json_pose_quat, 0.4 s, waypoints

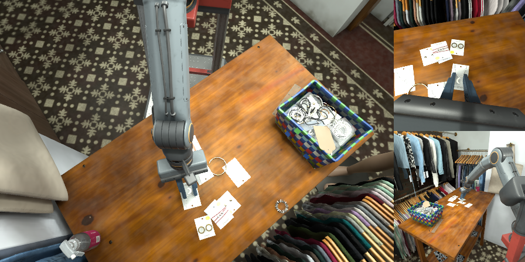R 773 151 21, 42 17 -89, 37 -93 0, 23. Camera 812 177 768, -31 -4 -95, -13 99 0
{"arm": {"position": [0.773, 0.151, 0.021], "rotation": [0.045, -0.955, -0.185, -0.228], "gripper": 0.023}}

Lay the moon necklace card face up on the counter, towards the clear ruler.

{"arm": {"position": [0.773, 0.151, 0.015], "rotation": [0.045, -0.955, -0.183, -0.228]}}
